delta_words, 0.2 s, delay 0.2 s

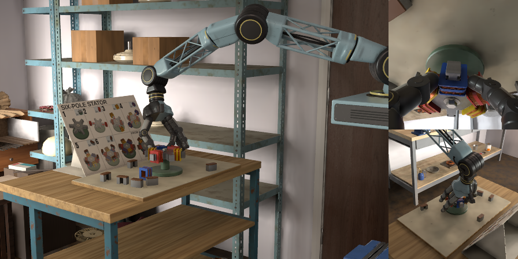R -131 429 2078, 9 92 -37, 93 6 37, 39, tips 0 -32 175, 30 101 174, 0 30 178, -30 95 176. Camera 1385, 0 17 98, 100 0 0

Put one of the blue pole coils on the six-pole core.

R left 10 up 60 near 12 tipaway 2 ccw 14 open 4t500498500i500505497m500502500r500506497
